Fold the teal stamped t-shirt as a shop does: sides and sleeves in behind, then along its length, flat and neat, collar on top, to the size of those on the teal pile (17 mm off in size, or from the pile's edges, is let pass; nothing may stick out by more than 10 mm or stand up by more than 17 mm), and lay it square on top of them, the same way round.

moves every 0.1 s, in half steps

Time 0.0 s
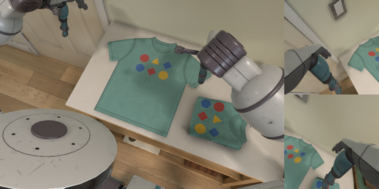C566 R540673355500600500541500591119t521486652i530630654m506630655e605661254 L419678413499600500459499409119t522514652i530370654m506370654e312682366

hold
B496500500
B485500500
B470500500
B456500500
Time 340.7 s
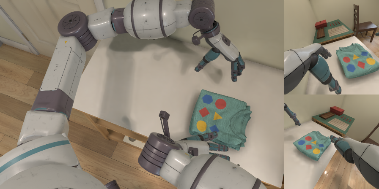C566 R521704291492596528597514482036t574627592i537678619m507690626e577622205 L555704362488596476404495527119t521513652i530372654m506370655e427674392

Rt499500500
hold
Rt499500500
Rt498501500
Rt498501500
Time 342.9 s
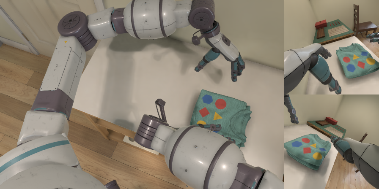C566 R531717298519598510595484475036t572628592i537678619m507690626e569622228 L555704362488596476404494527119t521513652i530372654m506370655e427674392

R519528519488504484500
R519528519489504482500
R519528519489504482500
R519528519489504482500
R519528519489504482500
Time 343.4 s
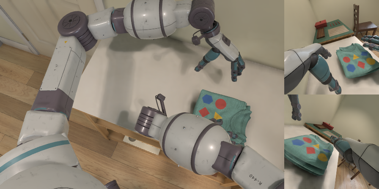C566 R537724303535594498590466474036t572628592i537678619m507690626e563625242 L555704362488596476404494527119t521513652i530372654m506370655e427674392

R519528519489504482500
R520526517488504484500
R518526517488504484500e473514545
R516524515490504486500e469508544
R510520512494504489500e470502538
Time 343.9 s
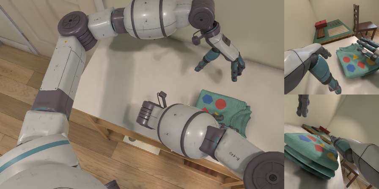C566 R543731307547587487583451475036t572628592i537678619m507690626e556629255 L555704362488596476404494527119t521513652i530372654m506370655e427674392

R507512507495502491500e478496525
R505508505e483500518
R504504503498500498500e493498507
Re497502504
hold
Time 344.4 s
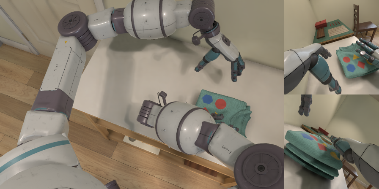C566 R544732308550585485581448475036t572628592i537678619m507690626e552629259 L555703362488596476404495527119t521513652i530372654m506370655e427674392

hold
R500502500
hold
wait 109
R502502502502500500500
R501504504504500499500
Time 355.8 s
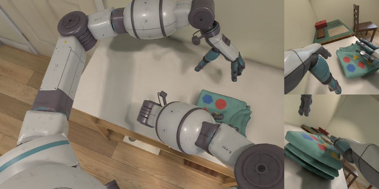C566 R544732308550585485582448475036t572628592i537678619m507690626e552629259 L555704362488596476404495527119t521513652i530372654m506370655e427673392

R501506506506500499500
R501508506506500499500e506516499
R501510506506500499500
R501510506508500499500
R501508504508500499500
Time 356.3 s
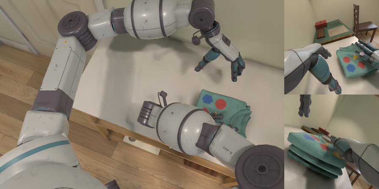C566 R544735310551586491581449472036t572628592i537678619m507690626e553633259 L555704362488596476404495527119t521513652i530372654m506370655e427674392

R502510502508500499500
R502510502506500499500e506518499
R500510502504500499500
R500512500
R500514500
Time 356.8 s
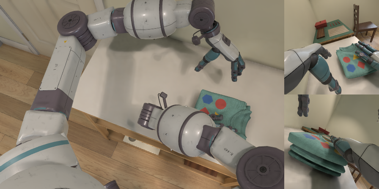C566 R545737311551586495581450469036t572628592i537678619m507690626e555636258 L555704362488596476404494527119t521513652i530372654m506370655e427673392

R500512500
R500510500
R500510500
R500512500
R500512500
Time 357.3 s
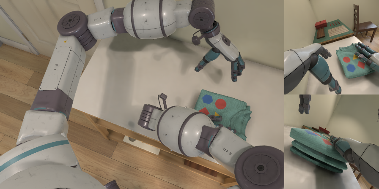C566 R545740311551586495581450469036t572628592i537678619m507690626e555639259 L555704362488596476404495527119t521513652i530372654m506370655e427673392

R500512500
R500512500
R500512500
R500510500
R500508500
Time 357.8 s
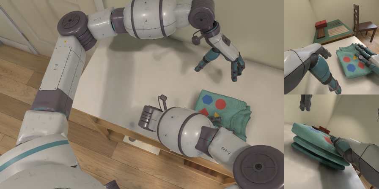C566 R545744311551586495581450469036t572628592i537678619m507690626e555641260 L555704362488596476404495527119t521513652i530372654m506370655e427673392

R500506500
R500506500t500501500
hold
hold
hold
hold
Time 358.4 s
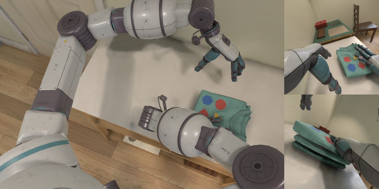C566 R545744311551586495581450469035t573628592i537678619m507690626e555642260 L555704362488596476404495527119t521513652i530372654m506370655e427673392

Rm499499500
hold
Rm499499499
Rm500500499
hold
Ri500499500m500500501
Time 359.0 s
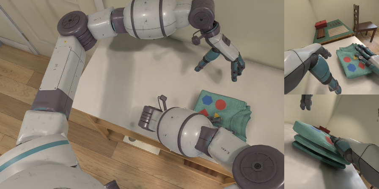C566 R545744311551586495581450469035t573628592i537678619m506689625e555642260 L555704362488596476404495527119t521513652i530372654m506370655e427673392

hold
Rm500500501
hold
Ri501500500
hold
Rt499500500
hold
Ri500500501
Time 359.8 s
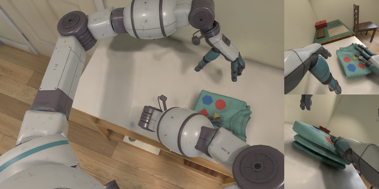C566 R545744311551586495581450469035t572628591i538677619m506690626e555642260 L555704362488596476404495527119t521513652i530372654m506370655e427673392

Rt499500501
hold
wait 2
Ri499500500
Rt500501500
Ri499499500
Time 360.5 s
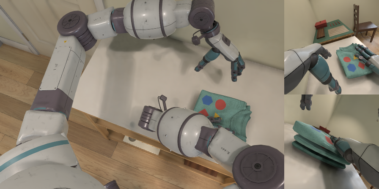C566 R545744311551586495581450469035t572628592i537678619m506690626e555642260 L555704362488596476404495527119t521513652i530372654m506370655e427673392

hold
Rt493503500i500500499
Rt490504500i500500499
hold
Rt497501500
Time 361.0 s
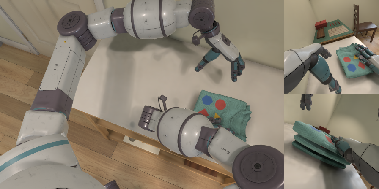C566 R545744311551586495581450469033t568630592i537677619m506690626e555642260 L555704362488596476404495527119t521513652i530372654m506370655e427673392

Rt503499500i500500501
Rt505498500
Rt504498500
Rt503499500
hold
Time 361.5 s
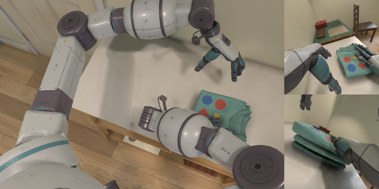C566 R545744311551586495581450469035t572628592i537677619m506690626e555642260 L555704362488596476404495527119t521513652i530372654m506370655e427673392

R500500500500500500500t502499500
hold
hold
hold
Rt500500501
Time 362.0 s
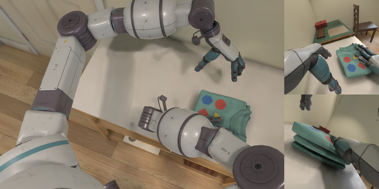C566 R545744311551586495581450469036t574627591i537677619m506690626e555642260 L555704362488596476404495527119t521513652i530372654m506370655e427673392

hold
Rt499500501
Rt498501500
Rt499501500
Rt498501500
Rt499500500
Rt500500499
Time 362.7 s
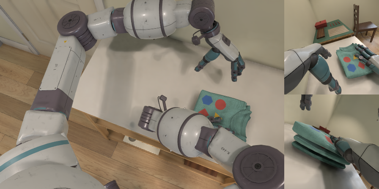C566 R545744311551586495581450469035t573628592i537677619m506690626e555642260 L555704362488596476404495527119t521513652i530372654m506370655e427673392

Rt500500499
Rt499501500
hold
hold
hold
hold
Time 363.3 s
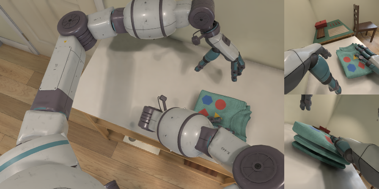C566 R545744311551586495581450469035t573628592i537677619m506690626e555642260 L555704362488596476404495527119t521513652i530372654m506370655e427673392

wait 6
Rt499500501
hold
hold
Rt501500500
Rt499500500
hold
Rt496502500
Rt497501500
Rt499501500
Rt499500500
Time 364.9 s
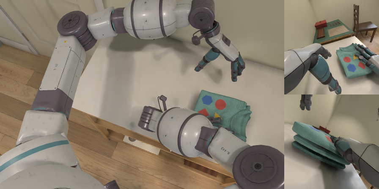C566 R545744311551586495581450469035t572628592i537677619m506690626e555642260 L555704362488596476404495527119t521513652i530372654m506370655e427673392

hold
hold
Rt501500500
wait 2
Rt500500499
Rt501500499
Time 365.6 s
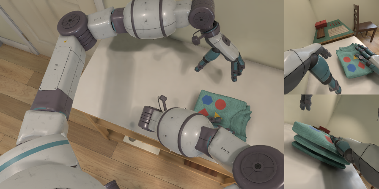C566 R545744311552586495581450469035t573628592i537677619m506690626e555642260 L555704362488596476404495527119t521513652i530372654m506370655e427673392

Rt500500499
hold
hold
Rt500500501
hold
R502498500
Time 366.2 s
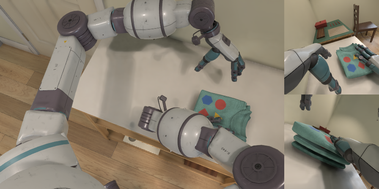C566 R545744311551586495581450469035t573628591i537677619m506690626e555642260 L555704362488596476404495527119t521513652i530372654m506370655e427673392

R500492500
R500486498t501499500
R500482498
R500480500t499500500
R500480500e498480498 Le500500502
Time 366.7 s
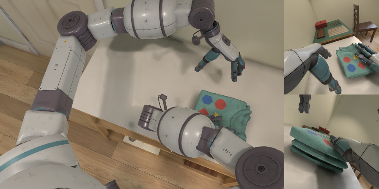C566 R545740311551586495581450469035t574627592i537677620m506690626e555639259 L555704362488596476404495527119t521513652i530372654m506370655e427673392

R500480498e496480497
R498478500e499482496
R500478500e496480497
R500480500 Le504508499
R500482500
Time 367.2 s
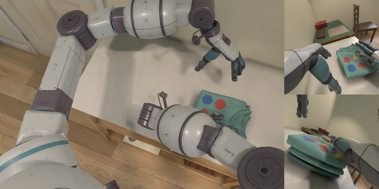C566 R545735310552586495581450469035t572628592i537677620m506689626e555634258 L555703362488596476404495527119t521513652i530372654m506370655e427673392

R500486500500500500500e501486494
R500488500e496486499
R498494498e496492501
hold
hold
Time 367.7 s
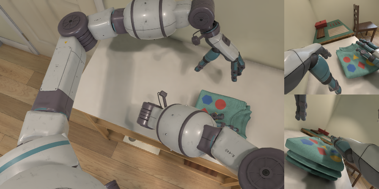C566 R544732310552586495581450469035t572628592i537677620m506689626e554631257 L555704362488596476404494527119t521513652i530372654m506370655e427674392

hold
hold
hold
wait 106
R498498500502498500500 L498500502
R496494497502498502500 L496498501
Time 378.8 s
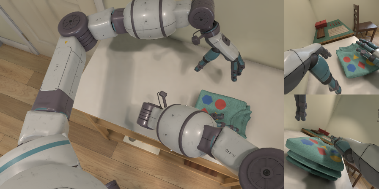C566 R544732310551586496581450469035t572628592i537677620m506689626e554631257 L555704362488596476404494527119t521513652i530372654m506370655e427674392

R495490493503498507500e515502482 L493496503
R491486491505498509500e522502473 L491494503
R488482486504496511500e525502467 L489494504
R484478483506496511500e526496463 L485494506
R484472483508496513500e518474462 L482488509
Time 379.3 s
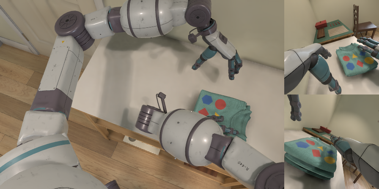C566 R541727307543590502586459470035t572628592i537677620m506689626e560631250 L552702363488596476404495527119t521513652i530372654m506370655e425673392

R483472481508496515500e514466462 L480490509
R481472481508494515500 L480490509
R481470481508494515500 L482490509
R481472479508496517500 L482490509
R481472481508496517500 L482490509
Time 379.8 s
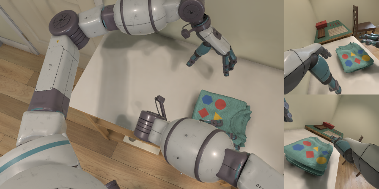C566 R535720302529595511592475471035t572628592i537677620m506689626e565624238 L546699366488596476404495527119t521513652i530372654m506370655e420672393

R483472481508494517500 L483490508
R483472481508494515500e517484452 L483490508
R483474481508496515500 L482490509
R481472481508496515500 L480490509
R481474481506494517500 L480490509
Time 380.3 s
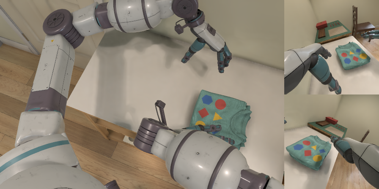C566 R529712297514597519596491475035t572628592i537677620m506689626e571621225 L541696368488596476404495527119t521513652i530372654m506370655e415671393

R483472481508494517500 L483490508
R483472481508494517500 L482490509
R483474479508496515500 L482490509
R483476481508496515500e509494453 L483490508
R484478485506496513500 L485492508
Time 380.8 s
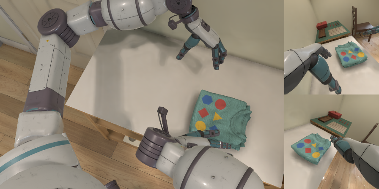C566 R523705292499597526598507479035t572628592i537677620m506689626e575620211 L537694370488596476404495527119t521513652i530372654m506370655e411670393

R488482488504496511500 L487492508
R489486490503496509500 L491494507
R493490493503498507500 L493498503
R497494495501498504500 L496498501
R498498498
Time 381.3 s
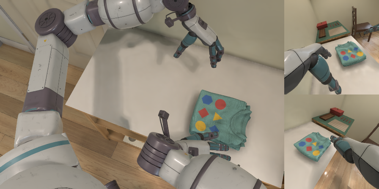C566 R521702290492596528598513482035t572628592i537677620m506689626e577620204 L534692371488596476404495527119t521513652i530372654m506370655e408670393

R500500500500500502500
hold
R500500500
hold
hold
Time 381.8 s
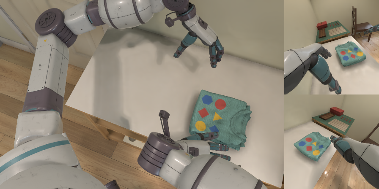C566 R521702290492596528597514482035t572628592i537677620m506689626e577621204 L534692371488596476404495527119t521513652i530372654m506370655e409670393

hold
hold
hold
hold
hold
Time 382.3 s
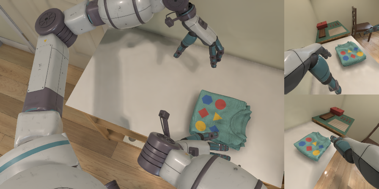C566 R521702290492596528597514482035t572628592i537677620m506689626e577621204 L534692371488596476404495527119t521513652i530372654m506370655e409670393

done
